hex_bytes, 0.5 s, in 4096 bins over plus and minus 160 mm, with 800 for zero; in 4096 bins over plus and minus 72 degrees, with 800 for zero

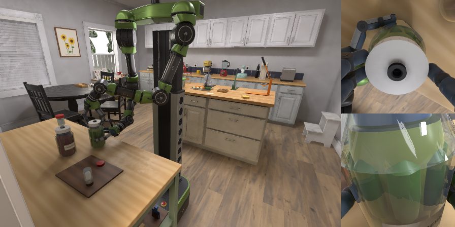R -470 508 932, -86 17 -48, -49 0 87, 81, tips 0 -46 145, 12 51 146, -12 53 146. L -466 408 939, 0 100 0, -100 0 5, 69, tips 0 43 145, 12 -43 147, -12 -43 147. Base. Camera 1438, 0 35 94, 100 -1 0

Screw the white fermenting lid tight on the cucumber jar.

8008008008008008007868008008008008008008008008007F27F9805804801D3D9628007767EC8008637F580086D7F7800800800
